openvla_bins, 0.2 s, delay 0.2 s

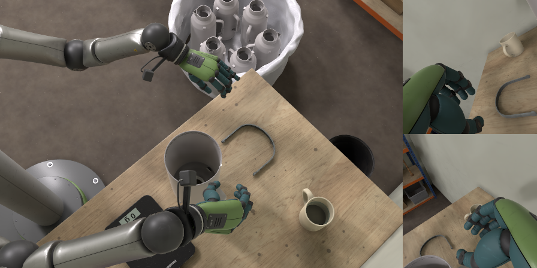R 55 115 985, 9 -35 93, 97 25 0, 33, tips 15 23 124, 21 71 126, 4 70 126, -13 71 122, -27 73 109. L 40 -118 1287, 41 50 76, -79 -21 57, 37, tips 15 -21 124, 21 -73 126, 4 -73 125, -13 -68 121, -26 -106 101. Camera 2232, -1 -36 -93

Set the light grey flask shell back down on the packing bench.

done
